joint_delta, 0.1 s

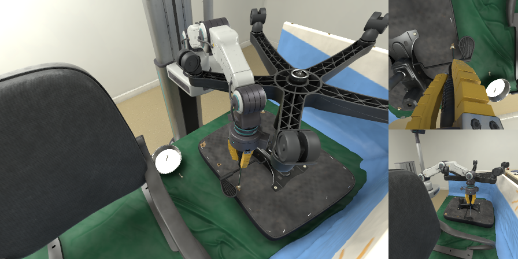R joints 20 61 49 66 -18, 612 -205 1003, 6 -2 -100, -5 -100 2, 16. Torso joints 574. Camera 837 -494 1549, -59 33 -74, 56 82 -9

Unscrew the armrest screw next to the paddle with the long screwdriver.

R500501498501770488
